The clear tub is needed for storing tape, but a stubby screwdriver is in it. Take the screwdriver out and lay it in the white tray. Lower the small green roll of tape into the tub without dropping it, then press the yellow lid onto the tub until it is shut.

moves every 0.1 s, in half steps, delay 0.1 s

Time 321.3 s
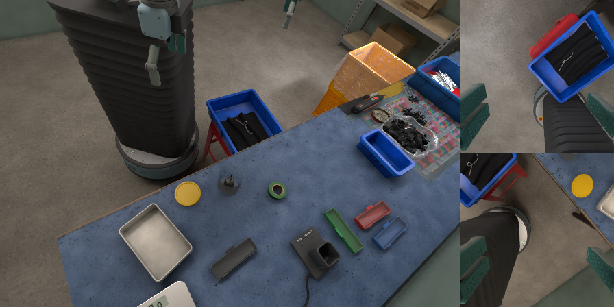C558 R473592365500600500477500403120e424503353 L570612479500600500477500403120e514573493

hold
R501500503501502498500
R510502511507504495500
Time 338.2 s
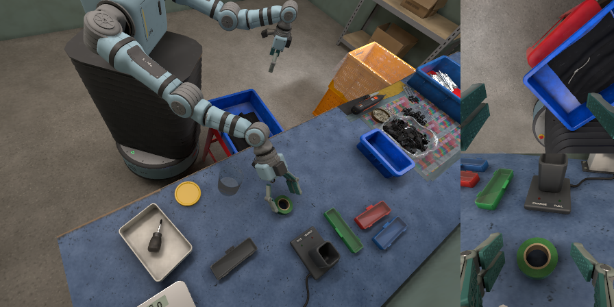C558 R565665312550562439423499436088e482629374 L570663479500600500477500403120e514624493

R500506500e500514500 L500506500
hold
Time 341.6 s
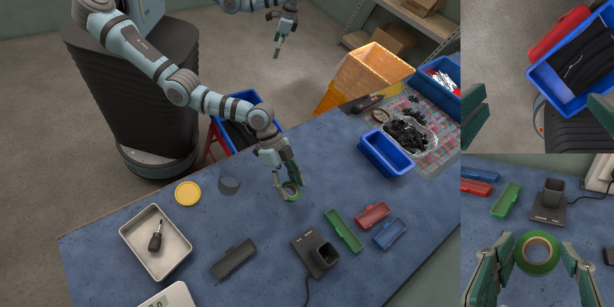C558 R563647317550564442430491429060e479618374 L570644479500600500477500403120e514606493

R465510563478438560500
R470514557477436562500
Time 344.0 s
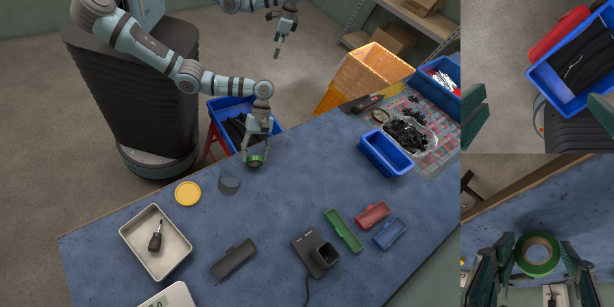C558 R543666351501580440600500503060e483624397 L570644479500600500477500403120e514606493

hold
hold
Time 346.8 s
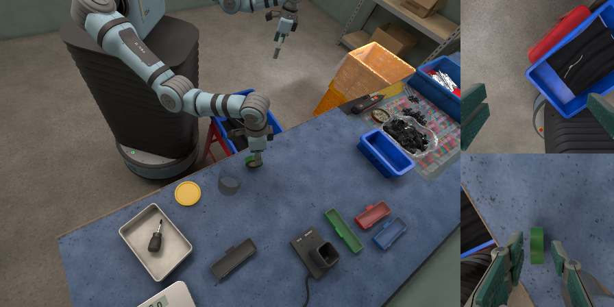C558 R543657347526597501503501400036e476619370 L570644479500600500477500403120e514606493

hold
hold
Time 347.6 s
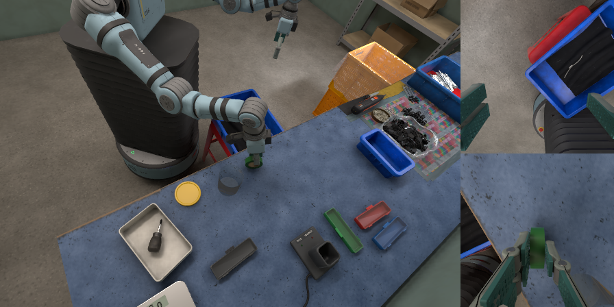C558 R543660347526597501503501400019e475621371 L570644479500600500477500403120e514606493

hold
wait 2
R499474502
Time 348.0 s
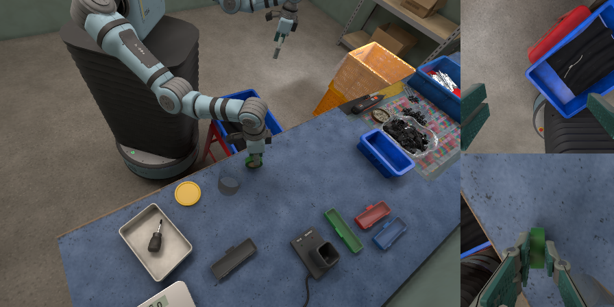C558 R543660347526597501503500400018e475621371 L570644479500600500477500403120e514606493

R498446499
R491422491498500499500
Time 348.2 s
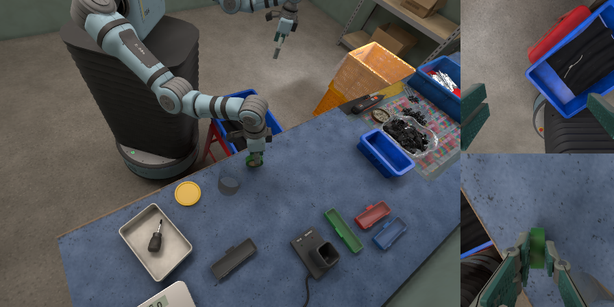C558 R543656347527596501503500400018e475620371 L570644479500600500477500403120e514606493

R480410482499500497500
R461412461502500492500
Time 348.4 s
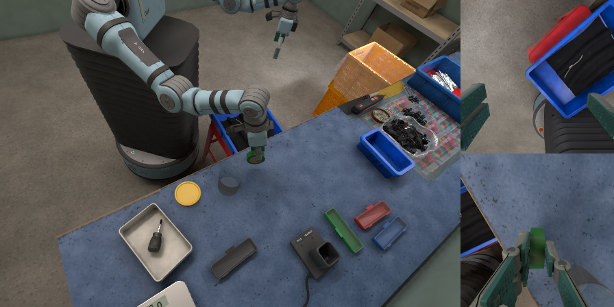C558 R542647346528596500502499400018e476618369 L570644479500600500477500403120e514606493

R441426443503500488500
R427456430502500487500
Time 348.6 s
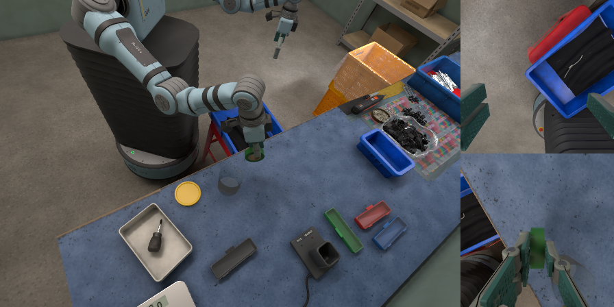C558 R537638341532595500502499400018e474616365 L570644479500600500477500403120e514606493

R423486425501498489500
R435502437502498492500
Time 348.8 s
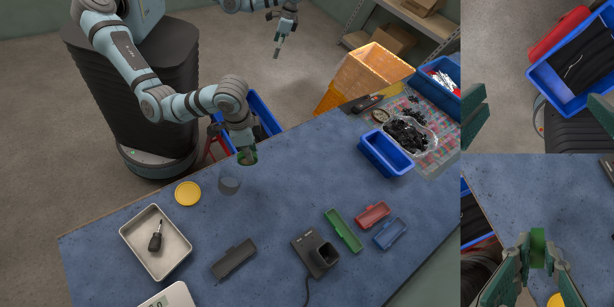C558 R529634333537593500502499400018e467616357 L570644479500600500477500403120e514605493

R455508456
R476506477
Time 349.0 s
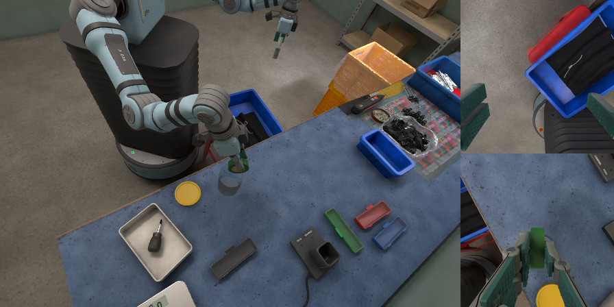C558 R522635327539592501503500400018e458617351 L570644479500600500477500403120e514606493

hold
hold
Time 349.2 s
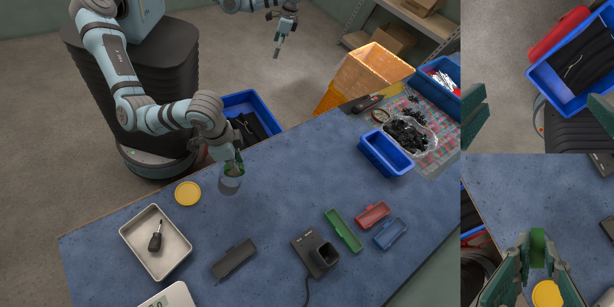C558 R520635325539592501503500400018e454617348 L570644479500600500477500403120e514606493

hold
R498522499500500504500
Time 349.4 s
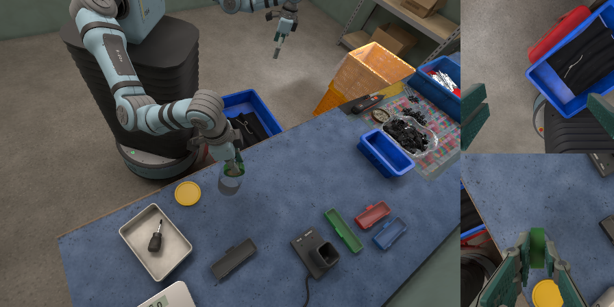C558 R520635326539592501503500400018e454617348 L570644479500600500477500403120e514606493

R497546496499502511500
R502558496500502518500
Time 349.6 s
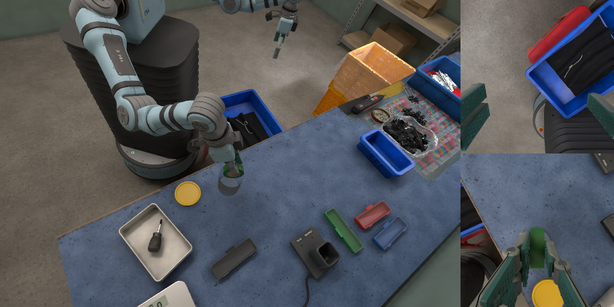C558 R520639325536593501503500400018e455617349 L570644479500600500477500403120e514606493

R505564498498500523500
R504564502498500519500
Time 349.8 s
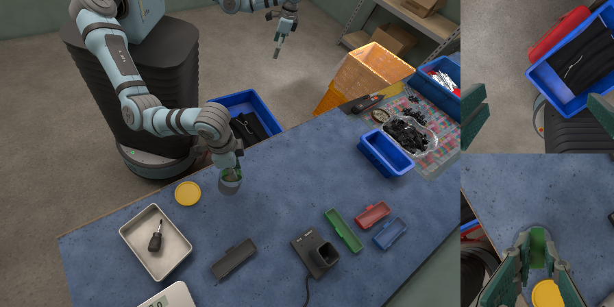C558 R520646325529596502503501400018e457618351 L570644479500600500477500403120e514606493

R502560501
R500548500496500503500
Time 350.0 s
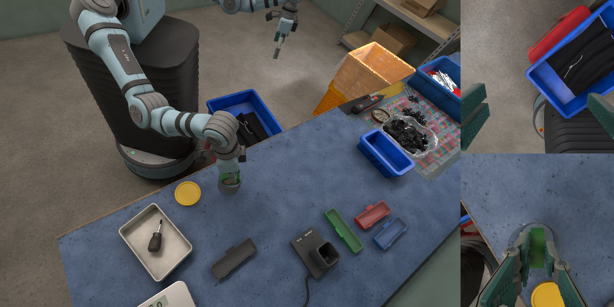C558 R521652325523597502503501400018e460619353 L570644479500600500477500403120e514606493

R500534500497500501500
R500516500
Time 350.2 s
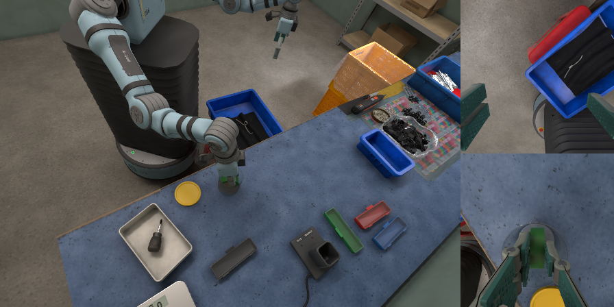C558 R521657325522597501503500400018e460621355 L570644479500600500477500403120e514606493

R500504500
hold
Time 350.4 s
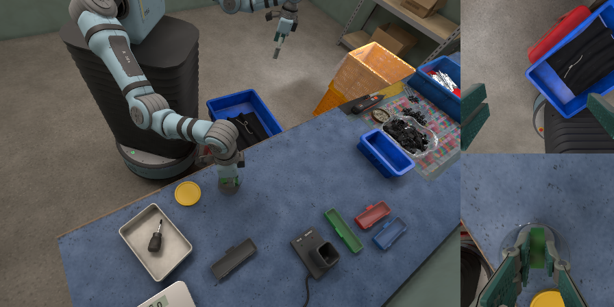C558 R521659325522597500503500400018e460622355 L570644479500600500477500403120e514606493

hold
R499502502
R499504502
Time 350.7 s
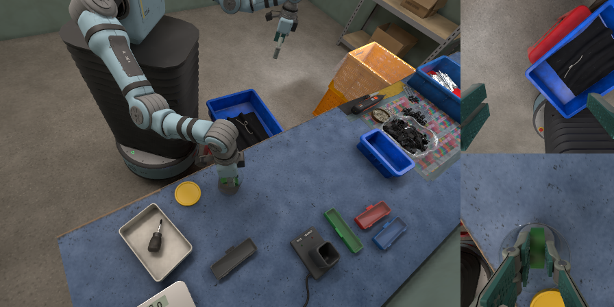C558 R521659325523597500503500400018e460622355 L570644479500600500477500403120e514606493

R500504500
hold
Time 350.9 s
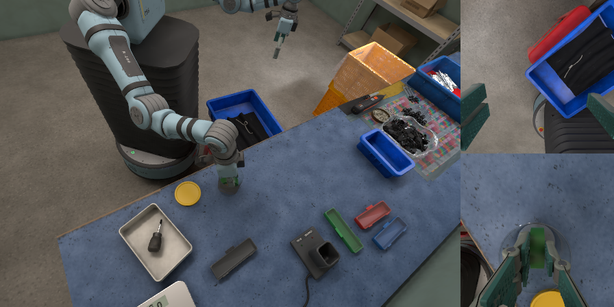C558 R521659325523597500503500400018e459622355 L570644479500600500477500403120e514606493

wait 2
R500502500
R500500500500500500510
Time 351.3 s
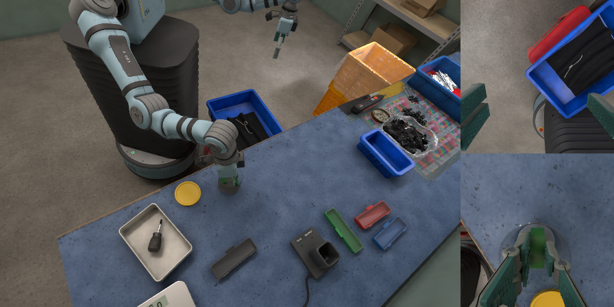C558 R521659325523597500503500400018e460622355 L570644479500600500477500403120e514606493

R500500500500500500505
hold
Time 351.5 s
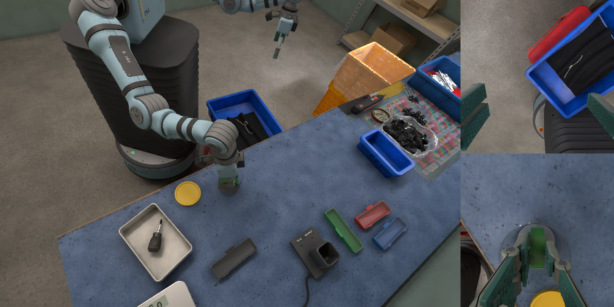C558 R521659325522597500503500400023e460622355 L570644479500600500477500403120e514606493

hold
R500494500
R498474499500500496500
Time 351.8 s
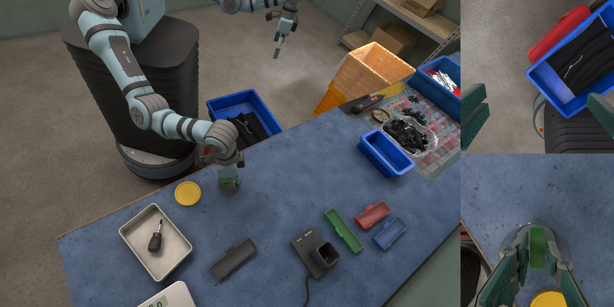C558 R521659325522597500503500400024e460622355 L570644479500600500477500403120e514606493

R496452500500500491500
R496436500501500489500
